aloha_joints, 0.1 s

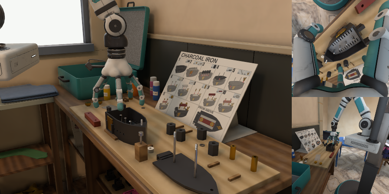R joints 0 25 127 0 28 -21, 468 1 147, 0 0 -100, 93 36 0, 143, tips 0 -77 147, 112 -36 130, 48 66 147, -48 66 147, -113 -36 129. Torso joints 768. Base. Camera 473 -900 428, 10 95 -29, 99 -10 -1
[0.000, 0.438, 2.219, 0.002, 0.485, -0.367, 0.91, 0.000, -0.077, 0.147, 0.112, -0.036, 0.130, 0.048, 0.066, 0.147, -0.048, 0.066, 0.147, -0.113, -0.036, 0.129, 0.768, 0.000, 0.000, 0.000]

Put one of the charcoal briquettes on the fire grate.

[0.008, 0.527, 2.041, 0.000, 0.574, -0.216, 0.81, 0.000, -0.072, 0.147, 0.113, -0.037, 0.129, 0.042, 0.058, 0.147, -0.042, 0.058, 0.147, -0.113, -0.037, 0.129, 0.768, 0.000, 0.000, 0.000]
